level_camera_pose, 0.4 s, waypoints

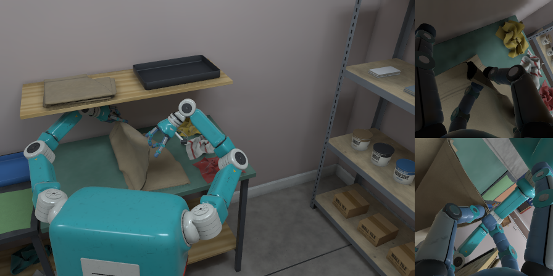R -225 813 1181, -69 67 -27, -62 -74 -25, 0, tips 0 -8 121, 75 0 122, 0 5 120, -76 0 122. L -455 896 1561, 62 53 58, 38 -85 37, 0, tips 0 8 121, 75 0 122, 0 -5 119, -75 0 122. Base. Camera 1858, 0 55 83, 100 0 0
R444703545431567473438426475000t500500500i500500500m500500500r500500500 L386724640562553558538415537000t500500500i500500500m500500500r500500500 B500500500

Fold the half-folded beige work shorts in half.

R457714550433569474436428474000t500511493i501500499m500486491 L397731645558557559539418541000t500489493i501500499m500514491r499500500
